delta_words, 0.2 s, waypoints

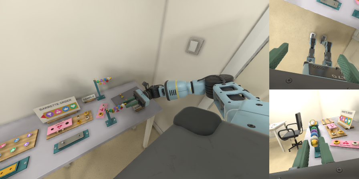R -46 397 337, -87 0 -50, -50 -1 87, 22. L -262 109 8, 0 100 0, 80 0 60, 110. Base. Head -37 40. Camera 1349, 0 65 76, 100 0 0

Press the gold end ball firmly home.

R right 0 tipaway 0 L right 0 B500500500 E501499
